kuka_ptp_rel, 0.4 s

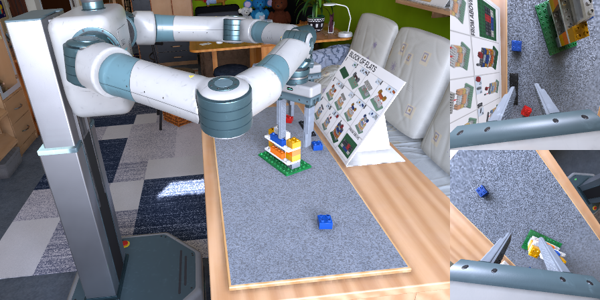R joints 82 46 -78 105 -94 97 18, 597 -257 151, 0 1 -100, -65 76 0, 75. L joints 83 15 -84 76 -98 93 -19, 689 43 105, -1 0 -100, -98 -19 1, 52. Torso joints 712. Base. Camera 359 -1202 630, 4 88 -47, 100 -8 -6

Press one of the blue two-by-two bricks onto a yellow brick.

R: PTP_REL {A1 -1.68, A2 8.21, A3 -1.52, A4 -6.45, A5 -1.04, A6 -4.13, A7 -35.50}
R: GRIP(51.6)
L: PTP_REL {A1 -0.42, A2 -13.68, A3 -1.44, A4 -18.54, A5 -0.96, A6 -2.78, A7 -13.50}
